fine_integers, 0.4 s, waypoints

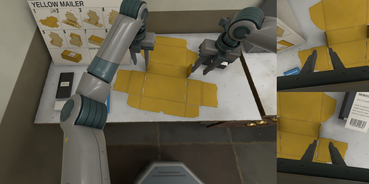R 711 -69 93, 3 10 -99, -20 -98 -10, 45. L 765 201 91, -1 -9 -100, -20 -98 9, 45. Base. Camera 383 211 636, 38 1 -92, -1 -100 -1
71108,-6859,9330,-30262,3042,-280,4530,76506,20102,9107,30362,-3116,18,4514,0,0,0

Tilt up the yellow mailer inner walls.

63753,-14299,6918,-29611,2970,-221,4530,72728,29723,6699,29660,-3022,-246,4514,62,17,-2
